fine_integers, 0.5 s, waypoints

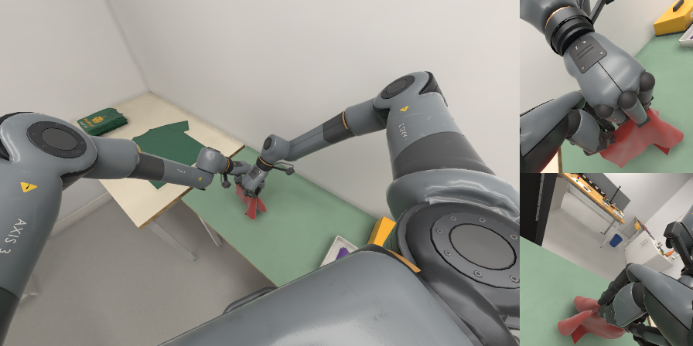R 474 -141 144, 3 0 -100, -26 97 -1, 0, tips 16 34 123, 24 48 124, 6 46 124, -14 43 56. L 546 -125 141, 0 0 -100, -25 97 0, 0, tips 17 -35 123, 24 -49 125, 6 -44 122, -14 -43 56. Base. Camera 122 -28 739, 59 -23 -78, -36 -93 0
47366,-14108,14445,-4010,30901,-56,0,1560,3423,12333,2353,4778,12403,560,4642,12376,-1354,4264,5635,54591,-12461,14147,3998,-31115,34,0,1691,-3495,12323,2365,-4912,12451,560,-4400,12236,-1354,-4261,5642,0,0,0

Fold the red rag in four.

47869,-16205,18303,-3563,30796,-30,0,2006,6415,11067,2250,3283,11689,560,3381,11594,-1335,4186,5702,55191,-15416,18113,3539,-31168,64,0,2087,-6424,11020,2265,-3262,11695,560,-3492,11623,-1327,-4160,5738,2,-2,-11
